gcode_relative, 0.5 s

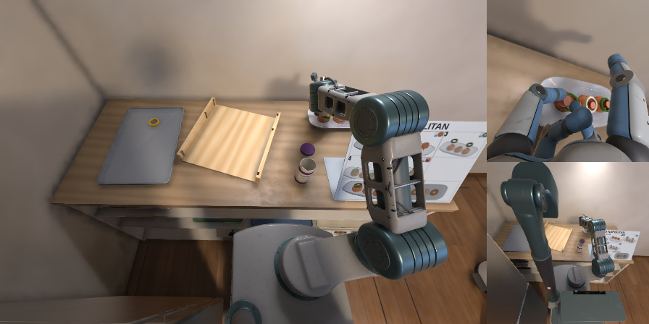R 686 -186 93, 59 -37 -72, -53 -85 0, 15, tips 0 -17 157, 100 0 155, 0 17 158, 24 0 98. Base. Head 0 58. Camera 10 163 696, 54 0 -84, 0 -100 0

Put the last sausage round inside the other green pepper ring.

G91 G1 X-1.0 Y-30.1 Z-3.4 A0.3 B0.4 C-4.2 S0.3
